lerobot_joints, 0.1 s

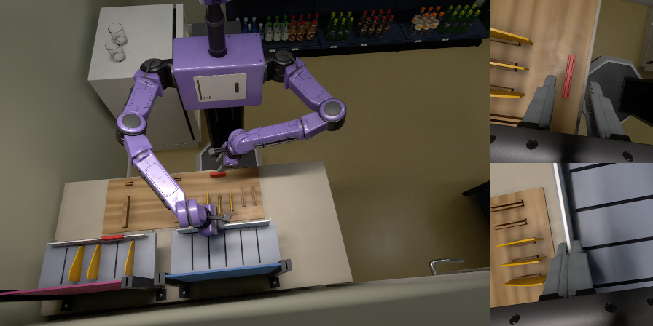R joints 104 16 68 56 110 80 -82, 638 -37 224, 1 42 -91, 100 0 1, 3. L joints 96 33 73 123 71 60 -16, 359 -32 136, 0 -42 -91, -100 -1 0, 37. Torso joints 813. Base. Camera 859 11 1205, -42 5 -90, 10 100 1
{"right_j1.pos": 103.8, "right_j2.pos": 16.0, "right_j3.pos": 67.6, "right_j4.pos": 56.3, "right_j5.pos": 109.6, "right_j6.pos": 80.5, "right_j7.pos": -82.4, "right_grip.pos": 3, "left_j1.pos": 96.2, "left_j2.pos": 32.9, "left_j3.pos": 73.2, "left_j4.pos": 123.3, "left_j5.pos": 70.7, "left_j6.pos": 59.7, "left_j7.pos": -15.6, "left_grip.pos": 39, "t1.pos": 813.2, "forward.pos": 0.0, "left.pos": 0.0, "turn_left.pos": 0.0}

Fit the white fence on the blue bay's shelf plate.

{"right_j1.pos": 103.4, "right_j2.pos": 15.8, "right_j3.pos": 67.6, "right_j4.pos": 56.1, "right_j5.pos": 109.6, "right_j6.pos": 80.1, "right_j7.pos": -82.4, "right_grip.pos": 0, "left_j1.pos": 96.2, "left_j2.pos": 32.9, "left_j3.pos": 73.2, "left_j4.pos": 123.3, "left_j5.pos": 70.7, "left_j6.pos": 59.7, "left_j7.pos": -15.6, "left_grip.pos": 39, "t1.pos": 813.2, "forward.pos": 0.0, "left.pos": 0.0, "turn_left.pos": 0.0}
